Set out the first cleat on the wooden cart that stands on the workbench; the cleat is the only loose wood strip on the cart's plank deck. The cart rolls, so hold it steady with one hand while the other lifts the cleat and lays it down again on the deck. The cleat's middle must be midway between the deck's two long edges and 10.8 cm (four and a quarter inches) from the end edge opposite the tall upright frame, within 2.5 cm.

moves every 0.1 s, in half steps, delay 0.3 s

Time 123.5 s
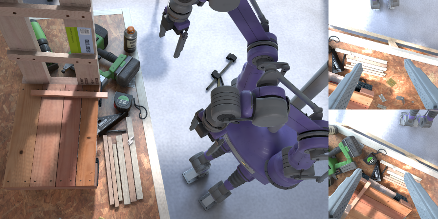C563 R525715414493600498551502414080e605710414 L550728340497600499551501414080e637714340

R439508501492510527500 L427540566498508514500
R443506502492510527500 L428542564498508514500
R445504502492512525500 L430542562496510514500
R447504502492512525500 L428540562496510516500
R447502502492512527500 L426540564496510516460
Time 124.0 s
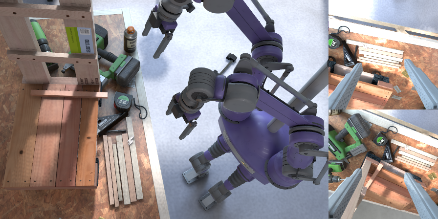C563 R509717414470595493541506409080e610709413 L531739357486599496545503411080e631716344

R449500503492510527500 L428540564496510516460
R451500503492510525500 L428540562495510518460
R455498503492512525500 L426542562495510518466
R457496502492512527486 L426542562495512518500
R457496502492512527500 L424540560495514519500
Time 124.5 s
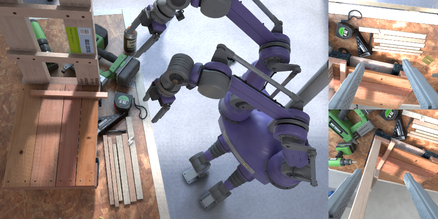C563 R494717415447585490529507405080e616709412 L511750374471595493536505407057e622721351

R461494502492512525500 L424540560494514523500
R463492503492510525500 L423542557494516525500
R465492503492510525500 L423542557492518527500
R465490503492512525500 L428538550492518527500
R469490502492512525500 L435532543492518529500
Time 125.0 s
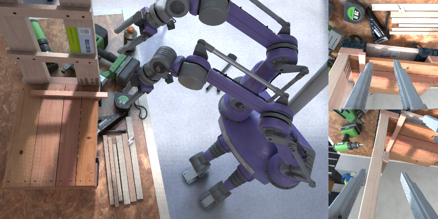C563 R483716416428568491517505402066e622709412 L490762391452588494522505403038e614728358

R473490502493510523500 L449524529492516527500
R479490503495508519500 L465518515495514521500
R488492502496506514500 L479510507496510516500
R492496499499504510500 L488506502497506510500
R496498499 L493502503499504506500
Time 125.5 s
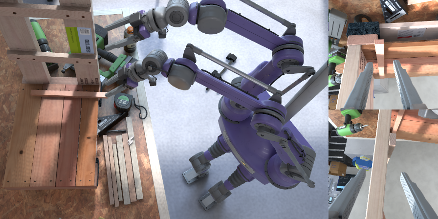C563 R475713416414551495506501400066e627709412 L474770400432573497506501400038e612730361

hold
hold
R498500500
R488502502 L494504499
R475504506 L484510500
R457506506 L467518501
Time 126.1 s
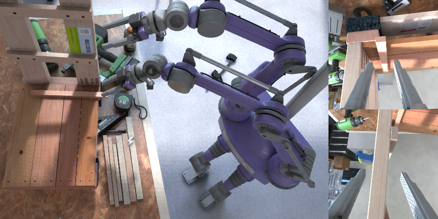C563 R474713416412547496504500400066e628709412 L472771401428569498503500400038e613729361

R447506504 L453524501
R447506502 L449530501
R455504501 L456534499
R470502500 L466530499
R482502499500500500460 L474524500500500500497
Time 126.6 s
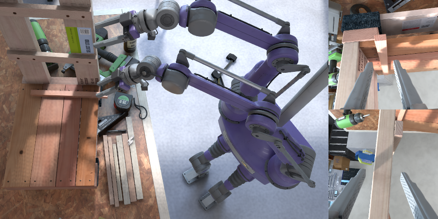C563 R464714418412547496504500400066e617709413 L465775401428569498503500400038e605738364

R492500499500500500460 L484516500
R498500500500500500460 L490512501
R500500500500500502460
R500500500500500500461
hold
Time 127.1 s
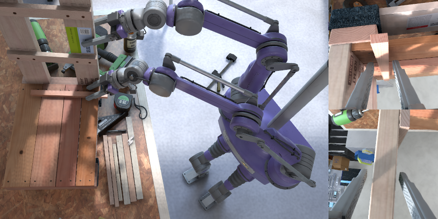C563 R458715417412547496504500400046e612709413 L457782401428570498503500400035e598747366

R500500500500500500500 L500500500500500500465
hold
hold
hold
L500498500
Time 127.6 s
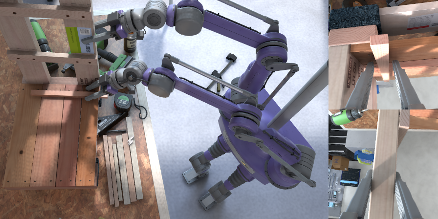C563 R458715417412547496505500400036e612709413 L457782401428569498503500400021e598747366

L500490498
L499480494
L497468477
L496458459
L491458436
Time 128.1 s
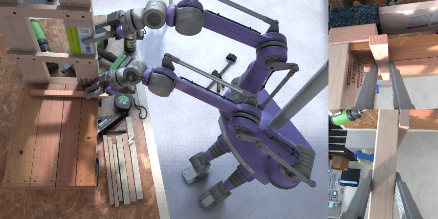C563 R458715417412547496505500400036e612709413 L457780400428570498503500400020e598748366

L490468420
L489478411
L489486411
L489492409
L489498409500498502500
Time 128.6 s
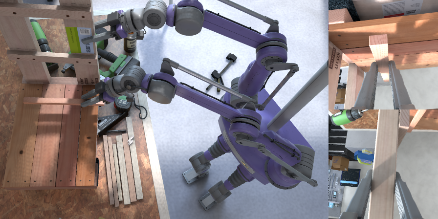C563 R458715417412547496505500400036e612709413 L454771383428570498503500400020e598745359

L487502409
L489506409
L490512407
L489518411500498500500
L489522424
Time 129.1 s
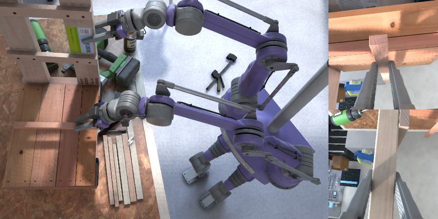C563 R458715417412547496505500400036e612709413 L451771358428569497503500400020e598743349

L493526438
L496526459
L499520482
L499510494
hold
